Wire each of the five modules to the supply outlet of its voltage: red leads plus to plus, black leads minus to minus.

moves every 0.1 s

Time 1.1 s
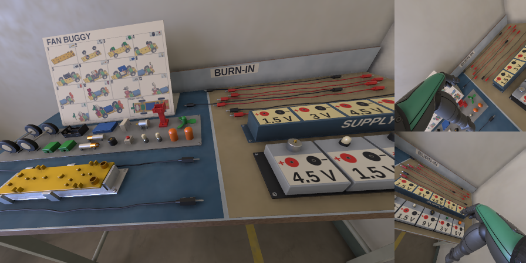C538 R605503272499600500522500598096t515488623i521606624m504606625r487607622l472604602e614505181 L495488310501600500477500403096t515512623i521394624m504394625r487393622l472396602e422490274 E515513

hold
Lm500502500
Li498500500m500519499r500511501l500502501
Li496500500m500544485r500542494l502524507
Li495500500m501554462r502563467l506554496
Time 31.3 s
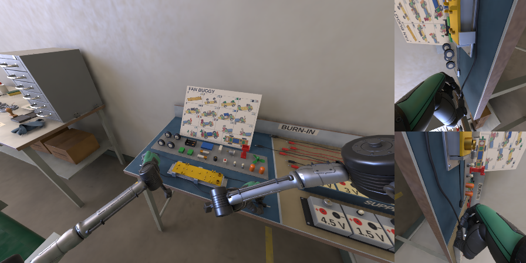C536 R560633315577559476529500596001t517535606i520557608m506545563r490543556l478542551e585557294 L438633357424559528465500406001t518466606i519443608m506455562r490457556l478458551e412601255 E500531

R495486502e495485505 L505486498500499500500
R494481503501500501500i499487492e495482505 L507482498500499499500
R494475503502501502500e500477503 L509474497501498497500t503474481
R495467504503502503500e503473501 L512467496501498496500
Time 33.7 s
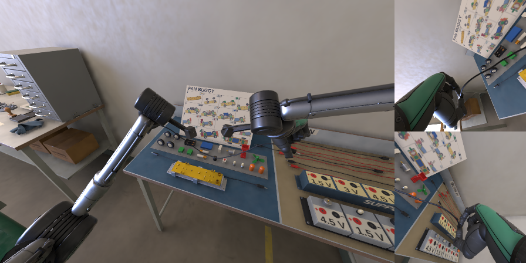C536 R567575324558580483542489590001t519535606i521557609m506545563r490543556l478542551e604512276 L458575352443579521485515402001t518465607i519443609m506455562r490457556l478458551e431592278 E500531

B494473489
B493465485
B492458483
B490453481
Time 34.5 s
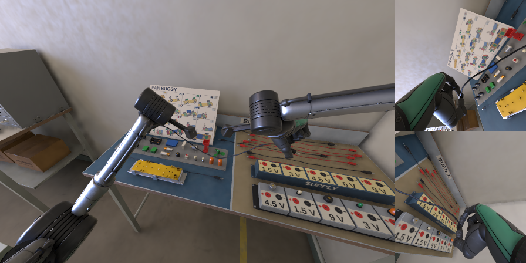C536 R566575324557580483542489590001t519535606i521557609m506545563r490543556l478542551e603512276 L458575352443579521485515402001t518465607i519443609m506455562r490457556l478458551e430592278 E500531

B490451479
B490456482
B492462484
B494469487
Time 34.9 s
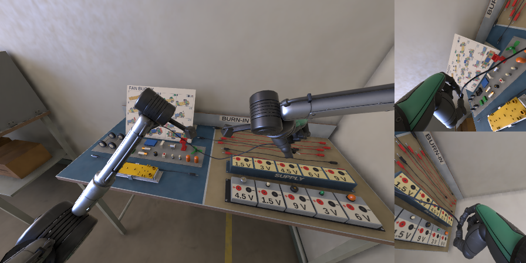C536 R566575324557580483542489590001t519535606i521557609m506545563r490543556l478542551e604512275 L457575352442579521485515402001t517465606i519443609m506455562r490457556l478458551e431592278 E500531

B496478491
R497500501500500500500 B497487495
hold
hold
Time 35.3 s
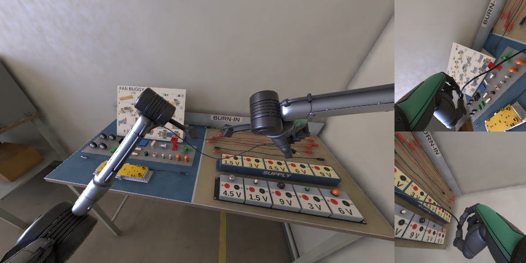C536 R566575324557581483542489590001t519535606i521557609m506545563r490543556l478542551e602512276 L457575352442579521485515402001t517465606i519443609m506455562r490457556l478458551e429592278 E500531

hold
hold
hold
hold
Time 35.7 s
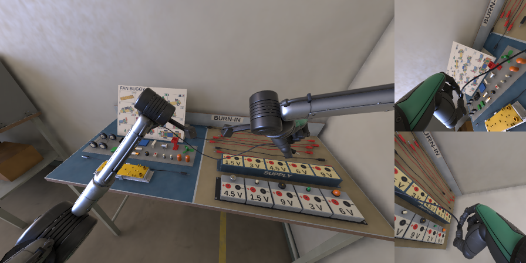C536 R566575324557580483542489590001t519535606i521557609m506545563r490543556l478542551e603512276 L457575352443579521485515402001t517465606i519443609m506455562r490457556l478458551e430592278 E500531

hold
Rt502513493
hold
hold
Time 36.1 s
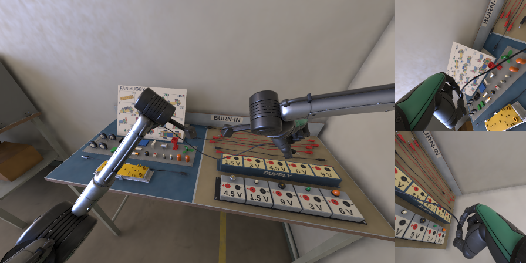C536 R566575324557580483542489590001t519535606i521557609m506545563r490543556l478542551e603512276 L458575352443579521485515402001t517465606i519443609m506455562r490457556l478458551e430593278 E500531

R502500503503502503500 L504500500501498496500
R505501507506504507500 L507500499502495491500
R508502511509505511500 L512501499503492486500
R510502515511506512500 L517502499503491484500
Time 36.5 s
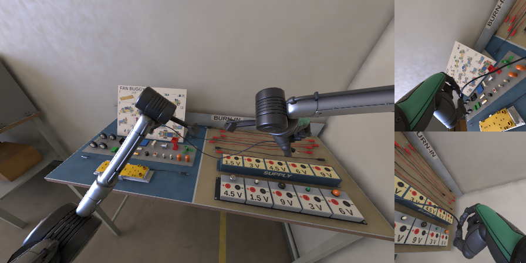C536 R568576326549586487547487587001t519535606i521557609m506545563r490543556l478542551e606514274 L460575351451585520492519402001t517465606i519443609m506455562r490457556l478458551e433594278 E500531

R512502520512507513500 L522502499504491483500
R513503525512507513500 L526503498504491483500
R515503529512506513500 L529503498504491483500
R516503532512506513500t502515492i501486491e509508492 L532502498503491483500
